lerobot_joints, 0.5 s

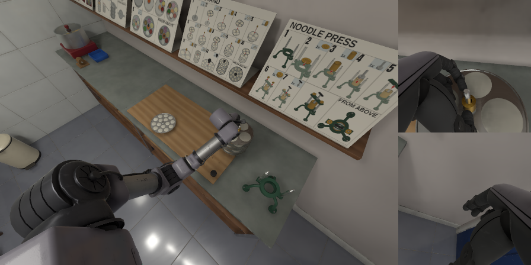R joints 21 3 116 -7 -100 0, 523 -318 283, 0 -13 -99, 99 -11 1, 96, tips 15 -12 123, 26 105 124, 5 106 125, -16 106 122, -40 102 103. L joints 21 7 91 -1 -72 55, 622 325 186, 28 -36 -89, -70 -71 7, 18, tips 15 -24 108, 23 -69 110, 5 -44 74, -11 -40 66, -27 -38 59. Torso joints 550. Base. Head 56 57. Camera 199 58 850, 30 46 -84, 83 -55 0
{"right_j1.pos": 21.2, "right_j2.pos": 2.8, "right_j3.pos": 116.1, "right_j4.pos": -7.1, "right_j5.pos": -100.0, "right_j6.pos": 0.4, "right_grip.pos": 100, "right_thumb_x.pos": 15.0, "right_thumb_y.pos": -12.1, "right_thumb_z.pos": 123.1, "right_index_x.pos": 25.9, "right_index_y.pos": 105.4, "right_index_z.pos": 124.4, "right_middle_x.pos": 5.0, "right_middle_y.pos": 106.3, "right_middle_z.pos": 125.3, "right_ring_x.pos": -16.1, "right_ring_y.pos": 106.2, "right_ring_z.pos": 121.7, "right_little_x.pos": -39.7, "right_little_y.pos": 102.0, "right_little_z.pos": 103.2, "left_j1.pos": 21.0, "left_j2.pos": 7.2, "left_j3.pos": 91.0, "left_j4.pos": -1.3, "left_j5.pos": -71.9, "left_j6.pos": 55.2, "left_grip.pos": 18, "left_thumb_x.pos": 15.2, "left_thumb_y.pos": -23.7, "left_thumb_z.pos": 108.0, "left_index_x.pos": 22.9, "left_index_y.pos": -68.7, "left_index_z.pos": 109.7, "left_middle_x.pos": 5.0, "left_middle_y.pos": -43.7, "left_middle_z.pos": 74.0, "left_ring_x.pos": -11.3, "left_ring_y.pos": -40.4, "left_ring_z.pos": 65.6, "left_little_x.pos": -27.1, "left_little_y.pos": -37.6, "left_little_z.pos": 59.2, "t1.pos": 550.1, "forward.pos": 0.0, "left.pos": 0.0, "turn_left.pos": 0.0, "pan.pos": 56.4, "tilt.pos": 56.8}

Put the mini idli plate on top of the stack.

{"right_j1.pos": 21.2, "right_j2.pos": 2.8, "right_j3.pos": 116.1, "right_j4.pos": -7.1, "right_j5.pos": -100.0, "right_j6.pos": 0.4, "right_grip.pos": 100, "right_thumb_x.pos": 15.0, "right_thumb_y.pos": -12.0, "right_thumb_z.pos": 123.1, "right_index_x.pos": 25.9, "right_index_y.pos": 105.4, "right_index_z.pos": 124.4, "right_middle_x.pos": 5.0, "right_middle_y.pos": 106.3, "right_middle_z.pos": 125.3, "right_ring_x.pos": -16.1, "right_ring_y.pos": 106.2, "right_ring_z.pos": 121.8, "right_little_x.pos": -39.7, "right_little_y.pos": 102.0, "right_little_z.pos": 103.2, "left_j1.pos": 11.3, "left_j2.pos": 20.0, "left_j3.pos": 101.1, "left_j4.pos": 6.4, "left_j5.pos": -73.2, "left_j6.pos": 64.4, "left_grip.pos": 23, "left_thumb_x.pos": 15.3, "left_thumb_y.pos": -20.7, "left_thumb_z.pos": 108.0, "left_index_x.pos": 22.7, "left_index_y.pos": -71.5, "left_index_z.pos": 109.7, "left_middle_x.pos": 5.0, "left_middle_y.pos": -43.7, "left_middle_z.pos": 73.3, "left_ring_x.pos": -11.5, "left_ring_y.pos": -40.4, "left_ring_z.pos": 65.7, "left_little_x.pos": -27.5, "left_little_y.pos": -38.2, "left_little_z.pos": 58.4, "t1.pos": 550.1, "forward.pos": 0.0, "left.pos": 0.0, "turn_left.pos": 0.0, "pan.pos": 56.4, "tilt.pos": 56.8}
